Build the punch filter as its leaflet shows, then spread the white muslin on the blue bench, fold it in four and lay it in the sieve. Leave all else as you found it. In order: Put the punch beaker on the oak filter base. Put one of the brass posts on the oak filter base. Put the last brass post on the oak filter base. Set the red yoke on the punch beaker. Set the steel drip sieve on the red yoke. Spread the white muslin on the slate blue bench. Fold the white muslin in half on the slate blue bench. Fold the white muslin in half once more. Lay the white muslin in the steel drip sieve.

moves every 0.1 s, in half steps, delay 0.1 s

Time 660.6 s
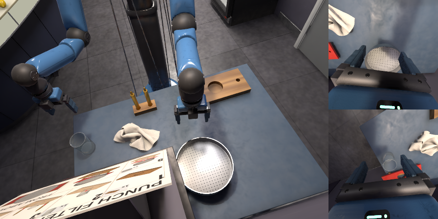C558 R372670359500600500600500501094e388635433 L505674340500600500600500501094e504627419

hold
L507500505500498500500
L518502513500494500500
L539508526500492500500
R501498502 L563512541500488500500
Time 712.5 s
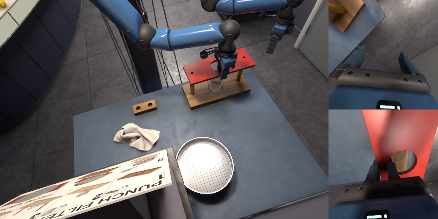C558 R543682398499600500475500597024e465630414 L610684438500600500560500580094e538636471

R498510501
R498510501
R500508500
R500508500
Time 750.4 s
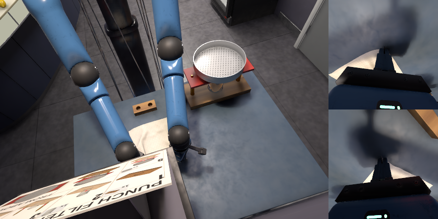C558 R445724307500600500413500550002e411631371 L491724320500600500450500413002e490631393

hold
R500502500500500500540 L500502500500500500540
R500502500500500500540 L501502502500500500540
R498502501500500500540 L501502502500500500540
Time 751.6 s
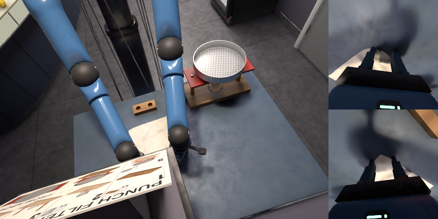C558 R445724307500600500413500550046e411631371 L492724320500600500450500413045e490632393

R500466500 L498466501
R499466503500502500500 L499466503500498500500
R500476509500512500500 L498470508500488500500
R500482516500526500494 L494474519500476500495
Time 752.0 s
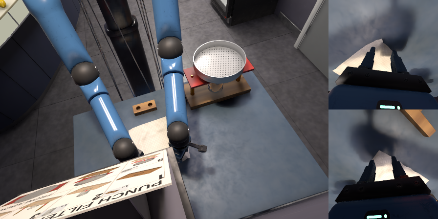C558 R445717308500600499414500552046e409634375 L492716320500600499452499413046e489634397

R492476543502546499500 L489466542500456500500
R484464568502562499500 L484456568503436501500
R472452588500570500500 L481452590503428501500
R465446594500572500500 L482454601500428500500
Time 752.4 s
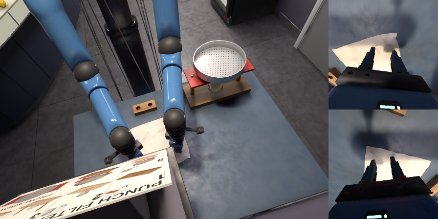C558 R443710318500600500439500580040e404641385 L489708331500600500488500401046e488642409

R467460577501558502500 L486470583500442500500
R478480548503538501500 L492490552503462501500
R491496521503518501500 L498500522503480501500
R498502501503506501500
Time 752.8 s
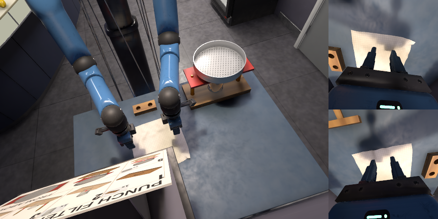C558 R437703333500600500473500596040e396648400 L486703347500600500525499403041e488648425

R501502497
R500500500500500500500
hold
hold
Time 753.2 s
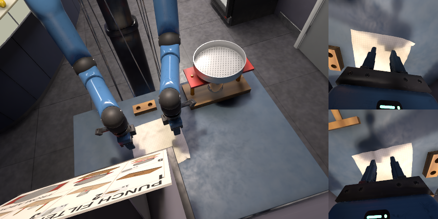C558 R437703332500600500474499597040e396648401 L487703346500600500526500403041e488648426

hold
R503512496500498500500 L502514499
R506530494 L505530497500498500500
R509554491500496500500 L512554498500496500500
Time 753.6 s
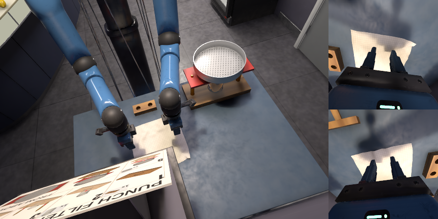C558 R437705332500600500473500596040e396648401 L487705346500600500526500403041e488648426

R509572488499496498500 L515572499500496500500
R507572492499496498500 L510574501500496500500
R503562496 L503562501
R500542500 L501542502
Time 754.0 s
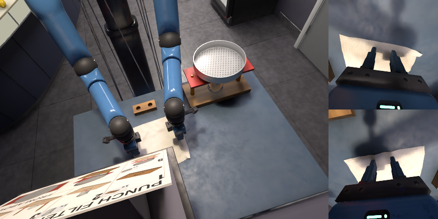C558 R439720331500600500470500596040e398647398 L489720346500600500529500404041e488648425

R500524500 L500524500500500500500
R500510500
hold
R498508501500500500490 L500508500501500502490
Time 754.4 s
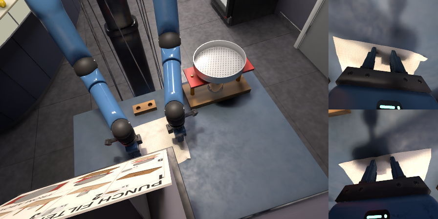C558 R439724330500600500470500596040e398646397 L489724346500600500529500404040e488647423

R498508501500500500490 L501508502501500502490
R498508501500500500490 L499506503500500500490
hold
R500506500500500500490 L500508500500500500490
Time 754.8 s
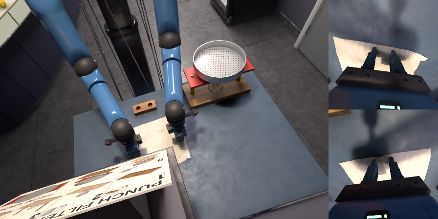C558 R439724330500600500470500596030e398646397 L489724346500600500529500404032e488647423

R500506500500500500490 L500508500500500500490
R500508500500500500490 L500506500500500500490
R500506500500500500490 L500506500501500502490
hold
R498506501502500499490 L501508502500500500490
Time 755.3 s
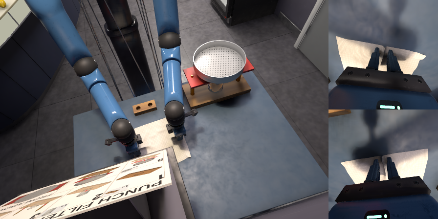C558 R439724331500600500470500596020e398646397 L489724346500600500529500404021e488647423

R498506501502500499490 L501508502500500500490
R500508500500500500490 L501506502500500500491
R500508500500500500493 L500506500500500500494
R500506500500500500494
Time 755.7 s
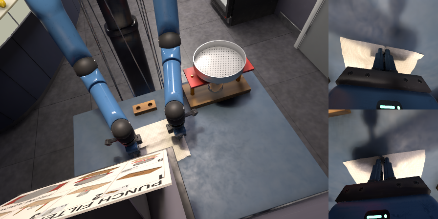C558 R439724330500600500470500596011e398646397 L489724346500600500530500404008e488647424

R500506500500500500495
R498506501502500499495
hold
hold
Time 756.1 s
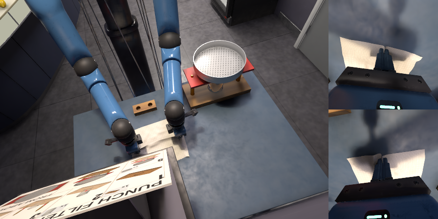C558 R439724330500600500470500595002e398646397 L489724346500600500530500404002e488647424

hold
hold
hold
hold
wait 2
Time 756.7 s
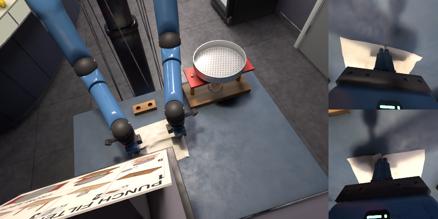C558 R439724330501600500470500595002e398646397 L489724346500600500530500404002e488647424

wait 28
R498498501501502502500 L503494501501502502500
R496486502 L503480501
R497464499 L504460498
R501446497 L504446500
R505438493498498501500 L504438500500498500500
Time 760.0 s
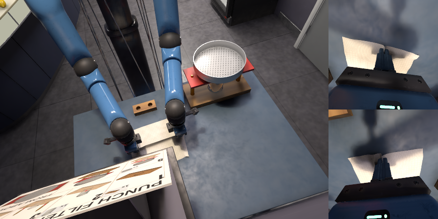C558 R438720330500600500471500596002e398647398 L490719346500600500529500404002e488648425

R509438486498494501500 L505436497500494500500
R514440479497490499500 L508440493497490499500
R518444470497486499500 L510444493496486497500
R523452463497484499500 L511452492496484497500
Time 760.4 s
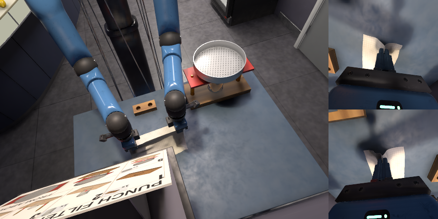C558 R440706328500600498467502594002e399646396 L491705345500600499533499406002e489648425

R526458456495480498500 L515460490495480498500
R531468452494476497500 L515468490494478497500
R534476450493476495500 L513476491494476497500
R526486461490480494500 L508486493493480495500
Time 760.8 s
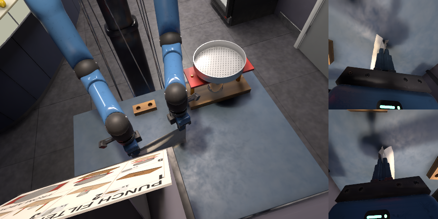C558 R446697318502600495453505588002e403643389 L494696343502600495546494412002e489648425

R514496479489486492500 L499498503492486493500
R495514507489492492500 L486514521489492492500
R478528530487496493500 L474528537489496492500
R471534543487498493500 L469534544489498492500
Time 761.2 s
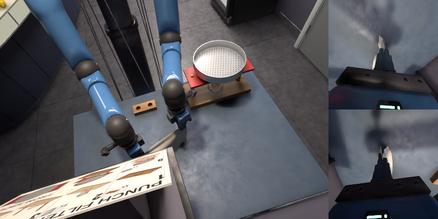C558 R449697313508599489444514582002e403643389 L494696344508599489556486418002e488649430

R470532546486500491500 L468532547486498491500
R468532547488500491500 L468530547486500491500
R469532544488500491500 L469530544486500491500
R470534541486500491500 L470534541488500491500
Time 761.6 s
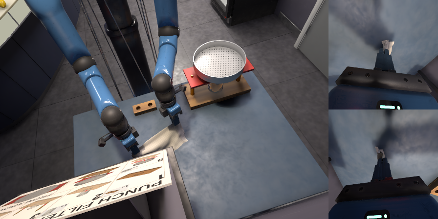C558 R443704323514597479445525579002e394649404 L487703354514597479555475421002e487651445

R472540540486500491500 L472540540489500492500
R473544538489500492500 L474544539490500494500
R474544537490500494500 L474546539490500494500
R474544539492500493500 L474544539490500494500
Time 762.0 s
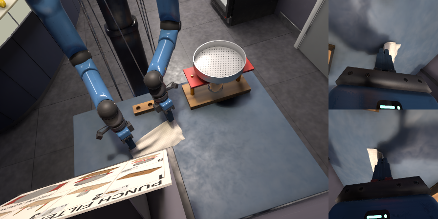C558 R436713332520593471447536577002e385651418 L480712362520594471554465423002e490650456

R474540539493500495500 L475540538493500495500
R478528530 L479528532
R485518522497500499500 L485516522
R492508511 L492508511500502500500
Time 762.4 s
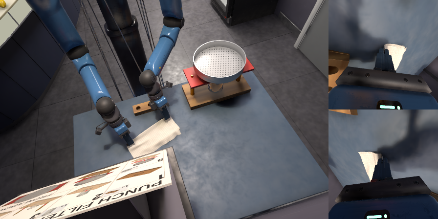C558 R431720339523591466448541575002e380650428 L476719370524591466552458425002e494650461

hold
R500500500
hold
R500500500500500500523 L500500500500500500523
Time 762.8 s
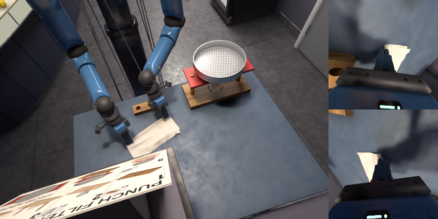C558 R430722341524591465448542574002e379650430 L474721372524591466552458425002e494650462

hold
hold
hold
hold
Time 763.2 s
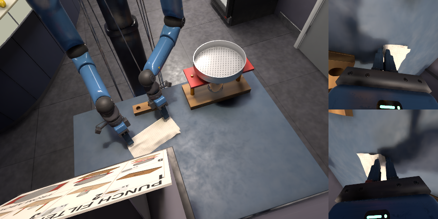C558 R430721341524591465448542574024e379650430 L474721372524591466552458425016e494650462

hold
R499500503 L500496500
R499488503 L500484500
R498474501 L500472500
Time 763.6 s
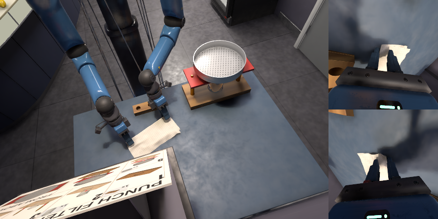C558 R430721341524591465448542574025e379650430 L474720372524591466552458425025e494650462

R500466500 L500466500
R500468500500502500500 L500468500
R504478503503510501500 L498482501501508502500
R507486505507522501500 L497496499503520505500
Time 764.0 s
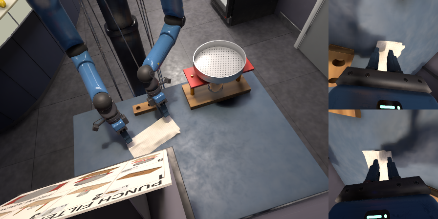C558 R430715341523591465449542575025e378650431 L474714372523591466551458425025e495649463

R518486513513540500500 L499502494507538510500
R528482523520556498515 L500506487511554512515
R538478527521568498500 L502510474511564512500
R540476528521572493500 L507514462513568511500
